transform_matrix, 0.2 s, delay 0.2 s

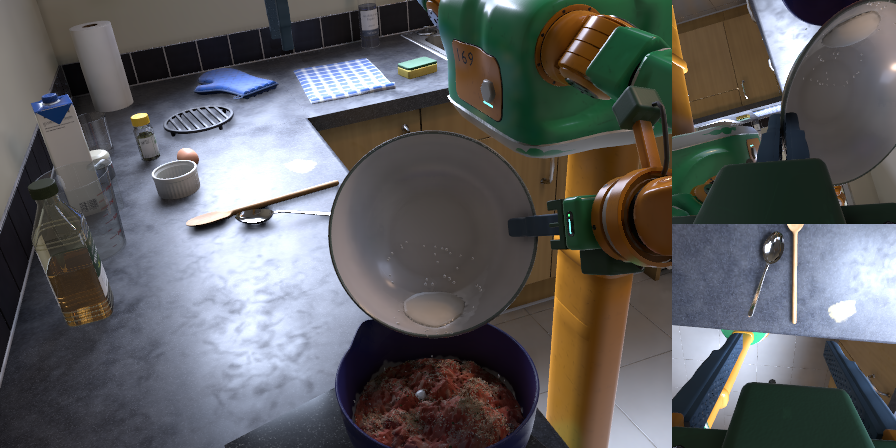R 344 -260 306, 0 0 -100, 0 -100 0, 80. L 242 314 221, 6 -87 -49, 98 -3 17, 3. Camera 529 766 542, -19 -85 -50, -95 29 -12
right matrix: 1.000 0.000 -0.001 0.344 0.000 -1.000 -0.001 -0.260 -0.001 0.001 -1.000 0.306; gripper: 0.080
left matrix: 0.165 0.984 0.061 0.242 0.494 -0.029 -0.869 0.314 -0.854 0.174 -0.491 0.221; gripper: 0.003

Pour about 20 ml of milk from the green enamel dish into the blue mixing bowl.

right matrix: 1.000 0.000 0.000 0.344 0.000 -1.000 0.000 -0.261 0.000 0.000 -1.000 0.306
left matrix: 0.170 0.983 0.064 0.243 0.479 -0.026 -0.877 0.315 -0.861 0.180 -0.476 0.221; gripper: 0.000
